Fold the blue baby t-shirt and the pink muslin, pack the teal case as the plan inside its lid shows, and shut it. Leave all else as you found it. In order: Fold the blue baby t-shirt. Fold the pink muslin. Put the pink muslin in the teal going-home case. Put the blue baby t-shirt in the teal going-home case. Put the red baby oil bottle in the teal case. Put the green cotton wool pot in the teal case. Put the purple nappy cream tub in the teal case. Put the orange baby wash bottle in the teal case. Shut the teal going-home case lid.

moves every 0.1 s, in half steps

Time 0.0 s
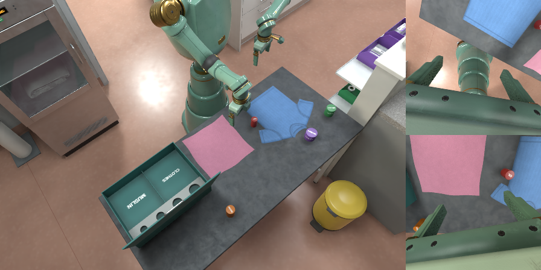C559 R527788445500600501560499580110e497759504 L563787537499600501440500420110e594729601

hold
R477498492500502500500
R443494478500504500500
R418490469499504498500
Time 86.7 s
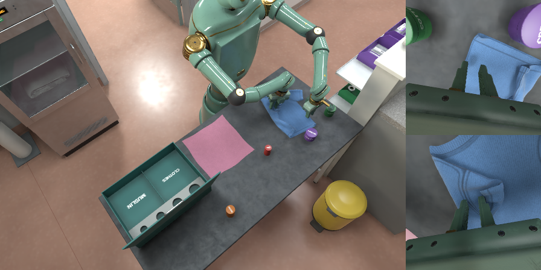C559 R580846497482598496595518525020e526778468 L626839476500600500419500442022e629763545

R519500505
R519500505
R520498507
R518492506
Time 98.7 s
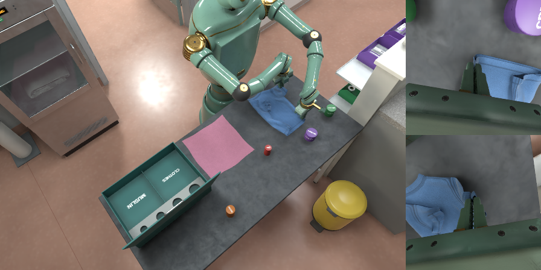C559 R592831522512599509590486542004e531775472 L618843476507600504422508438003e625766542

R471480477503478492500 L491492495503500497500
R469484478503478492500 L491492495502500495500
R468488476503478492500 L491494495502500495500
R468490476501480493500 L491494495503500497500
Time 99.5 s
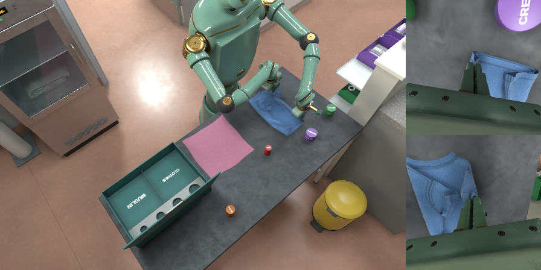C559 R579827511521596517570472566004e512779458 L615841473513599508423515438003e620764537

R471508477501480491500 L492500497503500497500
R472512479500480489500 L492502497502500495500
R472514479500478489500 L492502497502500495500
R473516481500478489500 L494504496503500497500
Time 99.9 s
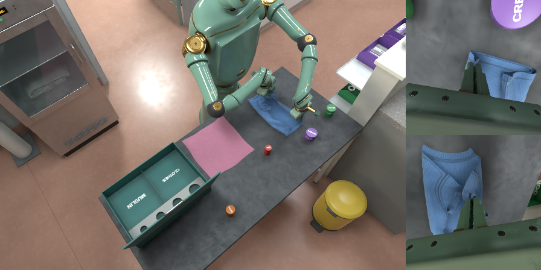C559 R573829507526594521556467576004e501783455 L613841472516598509423519439003e617765535

R478520483500480489500 L494504496503500497500
R479524485500480489500 L494506496502500495500
R479530485497480488500 L495506498502500495500
R481532486497480488500 L495508498502500495500
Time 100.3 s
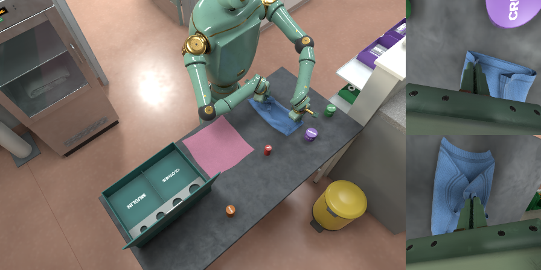C559 R569835503531592524541464584004e491787454 L612843471519597511424522439003e613766533

R485538489499480487500 L495510498
R488542492500482489500 L497512499503500497500
R492528497499488492500 L500508500
R497510499
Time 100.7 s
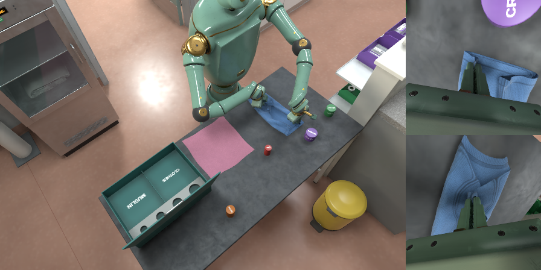C559 R567842502534590528529462588004e483792456 L612845471521597513424524439003e610767531

hold
hold
hold
R497500499 L494498496
R497502497 L488496492
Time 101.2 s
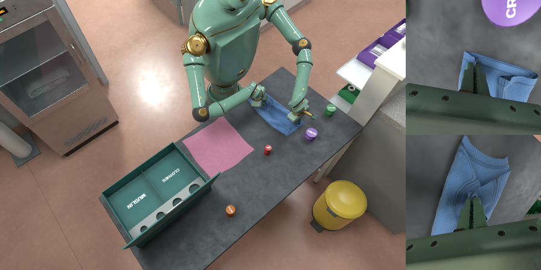C559 R567842502534590527529462588004e483792456 L611845471521597513424524439003e610767531

R497504497 L485498491
R497502497500500500507 L488500492498500501508
R495500498 L491500495493500505500
R495500498500500500509 L491500495491500510507
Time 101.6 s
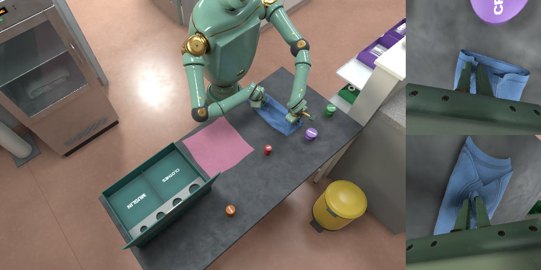C559 R566843501534590527529462588011e482792456 L609845469520597512424523439011e609768530

R494498496497500503500 L493498494489500515500
R491496495494500507500 L489500494489500515500
R491492493494500507500 L488498492488500514500
R488490492495500509500 L486498488490500513500
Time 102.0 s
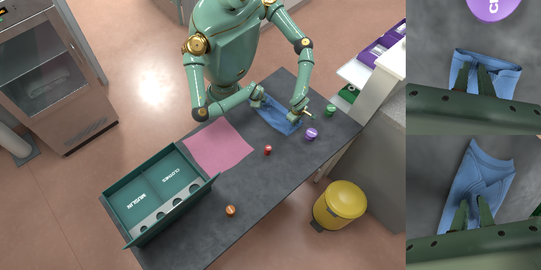C559 R565842500531592525531465589020e482791455 L607845467510599503422510438017e613768533

R485486489493500509500 L486496488493500509500
R486478486491498510504 L487492490496500506503
R488466486488494512500 L490476498495500504500
R490456482486488512500 L497460503494502507500
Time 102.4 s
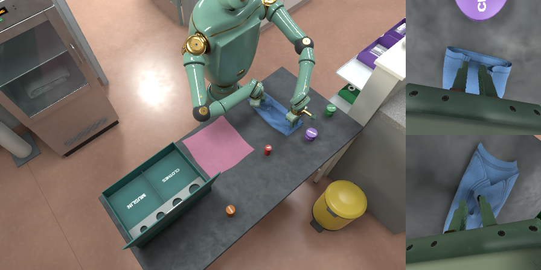C559 R562837497524595519531473591024e485785452 L604843465504600499422503437020e615767534

R496450476484484513500 L511452517497512508500
R501452471486480512500 L519452525500522506500e542468528
R503466477489482509500 L518466523502524504500
R504484483494486502500 L515482515501520502500
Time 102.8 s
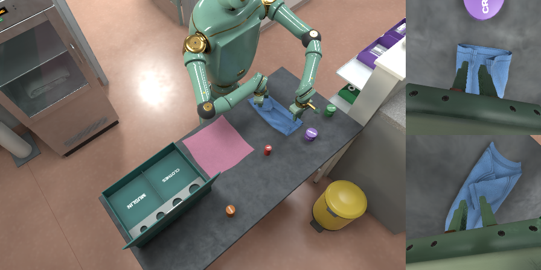C559 R562828492515598512521485597024e491776449 L607834469500600497415499447020e623762539

R505492485496486500500 L515490515500524500500
R507490480496482500500 L518488516498530501503
R509490479496480500500e503498501 L520488518498532501500
R509490479496480500500e503500501 L521488519498534501500
